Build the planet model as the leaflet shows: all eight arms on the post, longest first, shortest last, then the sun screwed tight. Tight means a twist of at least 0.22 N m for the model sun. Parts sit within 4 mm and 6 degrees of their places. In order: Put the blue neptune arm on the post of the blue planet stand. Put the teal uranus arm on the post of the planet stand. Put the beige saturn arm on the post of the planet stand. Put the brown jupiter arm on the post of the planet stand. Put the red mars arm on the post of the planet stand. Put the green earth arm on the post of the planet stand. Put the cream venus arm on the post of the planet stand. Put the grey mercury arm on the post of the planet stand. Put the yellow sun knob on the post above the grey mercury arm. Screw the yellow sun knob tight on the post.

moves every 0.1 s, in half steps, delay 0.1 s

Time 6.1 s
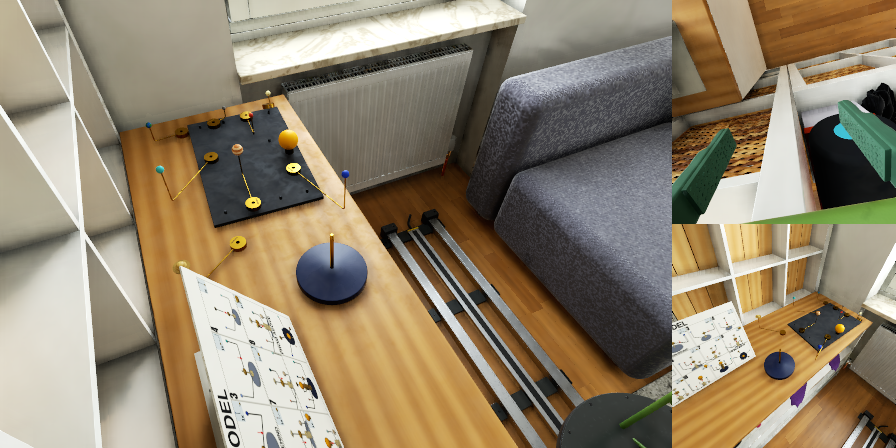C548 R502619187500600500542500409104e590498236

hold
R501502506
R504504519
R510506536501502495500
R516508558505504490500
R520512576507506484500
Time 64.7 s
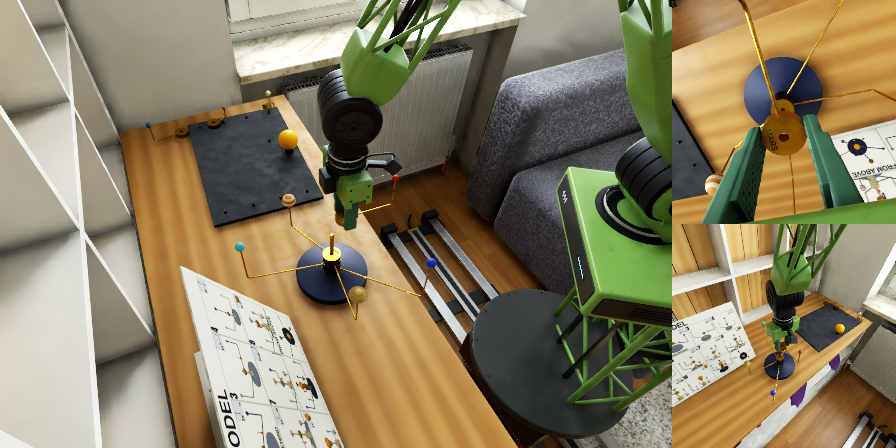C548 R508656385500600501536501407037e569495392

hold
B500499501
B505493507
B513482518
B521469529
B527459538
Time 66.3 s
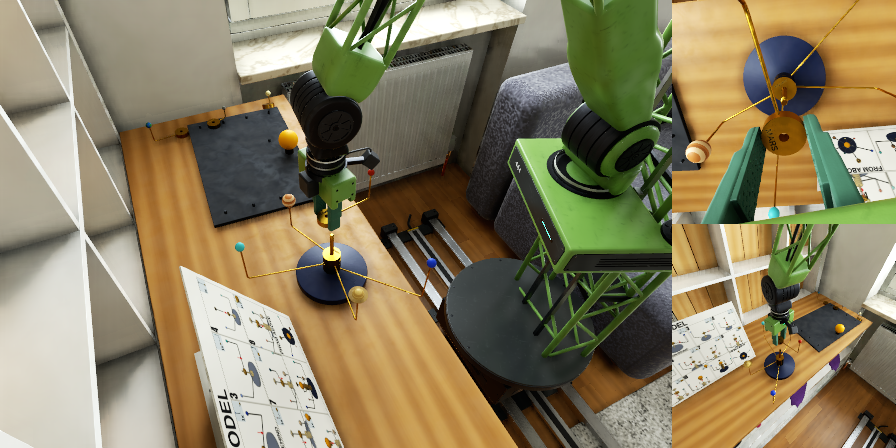C548 R499656385500600501555500416037e558495404

R512530500
R510534501
R505530501
R503522501
R500512500
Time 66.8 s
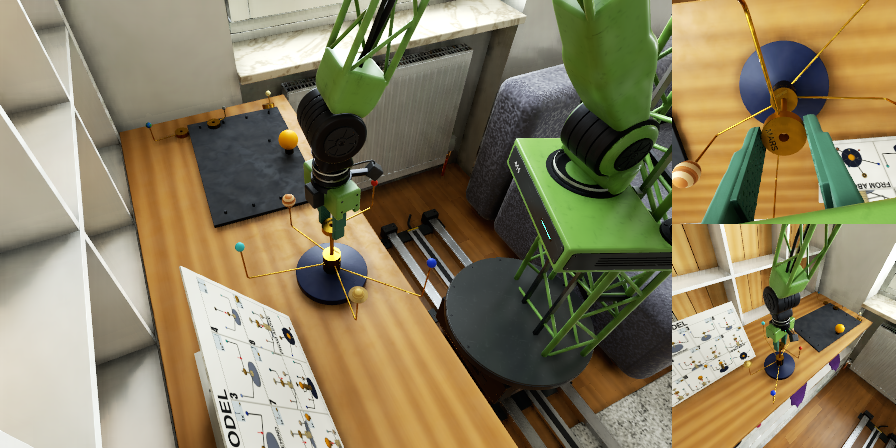C548 R501664385500600501555500416037e553499403

hold
hold
hold
R501506502
R501512502
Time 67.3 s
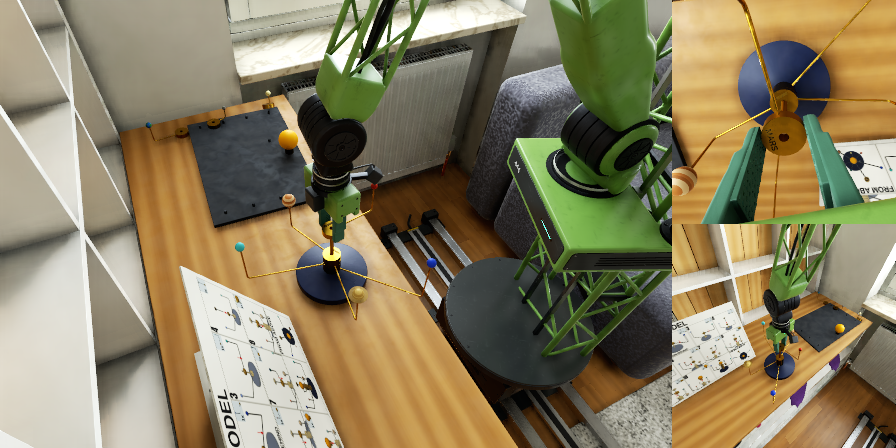C548 R501665385500600501555500416037e552499402

R500514500
R500512500
hold
hold
hold
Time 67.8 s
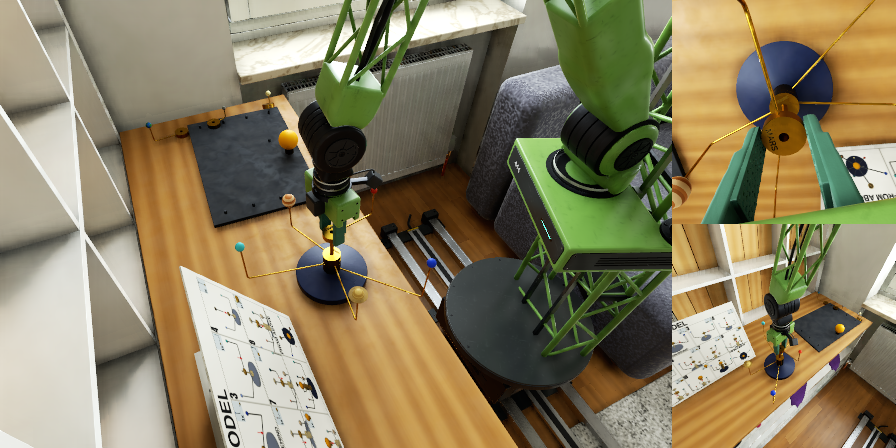C548 R501669386500600501555500416037e549501402

R500518500
R500540500
R500554500
R500556500
R500544500
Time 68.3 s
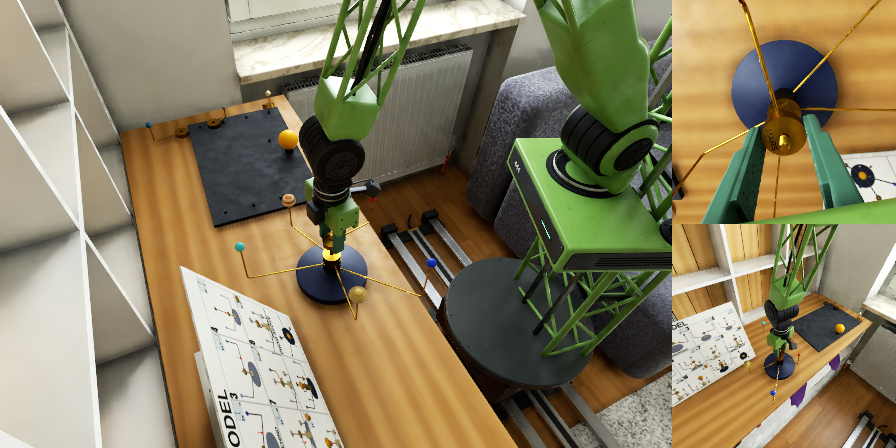C548 R501674386500600501555500416037e544506400

R500530500
R500512500
R500504500
hold
hold
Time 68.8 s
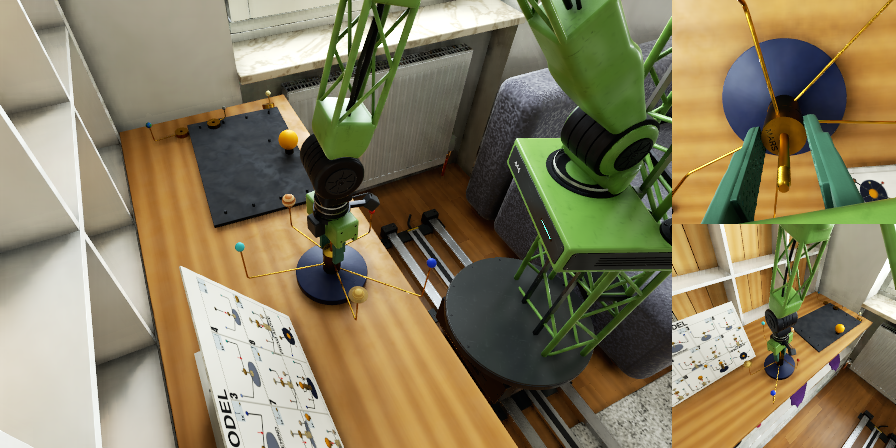C548 R501683386500600501555500416037e538511398

R500500500500500500514
R500500500500500500509
hold
hold
hold
